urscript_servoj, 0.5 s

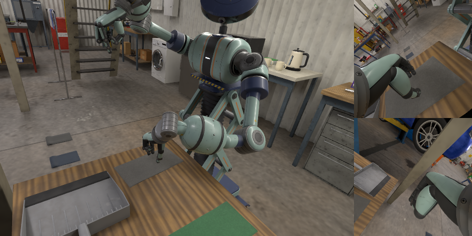R joints 111 6 -78 69 -109 93 -120, 623 36 1246, 0 0 -100, 100 0 0, 0, tips 21 44 80, 17 48 124, 6 44 74, -10 40 66. L joints 40 36 -27 89 81 -93 -61, 535 221 883, 1 0 -100, 0 100 0, 41, tips 16 -20 124, 23 -75 125, 6 -76 124, -10 -40 65. Torso joints 408. Camera 849 758 1379, -53 -71 -46, -82 56 9
servoj([1.9431, 0.1122, -1.3580, 1.2013, -1.9032, 1.6304, -2.0925]) # right
rq_move(255) # right
set_thumb([0.021, 0.044, 0.080]) # right
set_index([0.017, 0.048, 0.124]) # right
set_middle([0.006, 0.044, 0.074]) # right
set_ring([-0.010, 0.040, 0.066]) # right
servoj([0.6969, 0.6251, -0.4747, 1.5449, 1.4146, -1.6222, -1.0623]) # left
rq_move(147) # left
set_thumb([0.016, -0.020, 0.124]) # left
set_index([0.023, -0.075, 0.125]) # left
set_middle([0.006, -0.076, 0.124]) # left
set_ring([-0.010, -0.040, 0.065]) # left
set_torso([0.408])

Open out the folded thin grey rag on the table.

set_index([0.018, 0.047, 0.124]) # right
set_middle([0.007, 0.044, 0.075]) # right
servoj([0.6847, 0.6211, -0.4793, 1.5342, 1.4060, -1.6079, -1.0781]) # left
rq_move(122) # left
set_thumb([0.015, -0.013, 0.125]) # left
set_index([0.024, -0.079, 0.125]) # left
set_middle([0.007, -0.079, 0.125]) # left
